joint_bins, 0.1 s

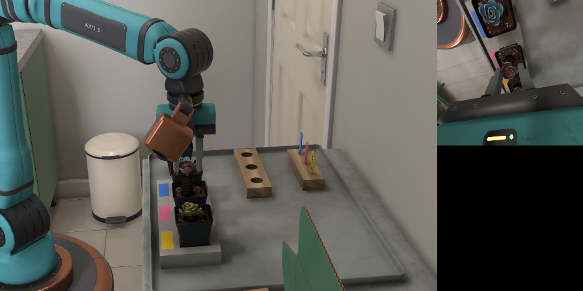R joints 42 -1 101 0 80 54, 491 -392 142, 0 0 -100, 99 -11 0, 33. Camera 395 -1440 651, 14 90 -41, 99 -15 -1

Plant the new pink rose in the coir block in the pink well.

128 128 130 128 125 128 75
